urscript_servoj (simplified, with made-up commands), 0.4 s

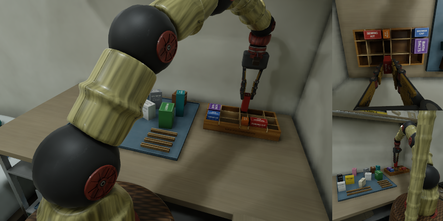R joints 35 42 16 53 0 69 -24, 663 -437 131, 0 0 -100, 19 98 0, 25. Torso joints 143. Base. Camera -209 -159 515, 87 7 -49, 9 -100 1
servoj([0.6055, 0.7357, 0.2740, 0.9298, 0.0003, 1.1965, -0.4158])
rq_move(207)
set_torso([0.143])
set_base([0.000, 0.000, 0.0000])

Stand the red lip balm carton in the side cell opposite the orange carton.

servoj([0.6054, 0.7381, 0.2809, 0.9347, 0.0005, 1.1827, -0.4157])
rq_move(215)
set_base([0.000, 0.000, -0.0002])
